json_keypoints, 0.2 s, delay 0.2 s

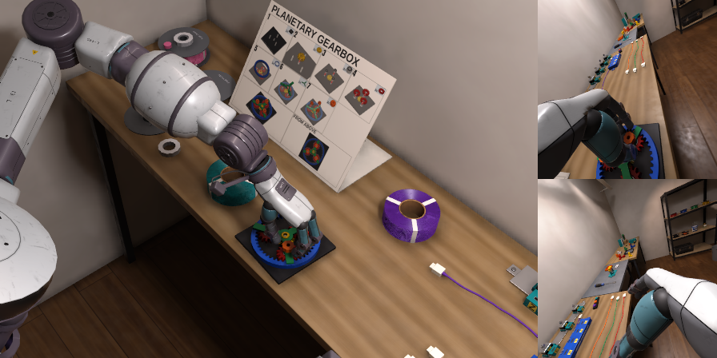R 646 -413 274, 77 14 -62, 16 -99 -2, 119, tips 21 -14 152, 30 130 154, 6 130 155. L 694 141 59, 0 1 -100, -65 76 0, 31, tips 21 -32 153, 34 -84 155, 9 -83 154. Base. Camera 318 -625 1143, 27 63 -72, 92 -39 0
{"right": {"points": [553.9, -429.4, 348.2, 635.1, -344.2, 274.9, 657.8, -481.3, 272.5], "thumb": [21.4, -13.6, 151.9], "index": [29.9, 129.6, 153.6], "middle": [5.8, 130.2, 154.5]}, "left": {"points": [693.5, 140.4, 178.7, 677.1, 160.5, 58.8, 710.4, 121.8, 58.6], "thumb": [21.5, -32.0, 153.5], "index": [33.8, -83.7, 154.8], "middle": [8.8, -83.2, 153.9]}, "base": [0.0, 0.0, 0.000]}

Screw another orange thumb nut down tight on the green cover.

{"right": {"points": [554.0, -429.1, 348.3, 635.2, -343.9, 275.0, 657.9, -481.0, 272.5], "thumb": [21.2, -13.5, 151.9], "middle": [5.7, 130.2, 154.5]}, "left": {"points": [692.9, 139.6, 178.3, 669.4, 149.6, 58.3, 717.1, 131.7, 58.3], "thumb": [21.6, -32.0, 153.5], "index": [33.9, -84.5, 154.9]}, "base": [0.0, 0.1, 0.000]}
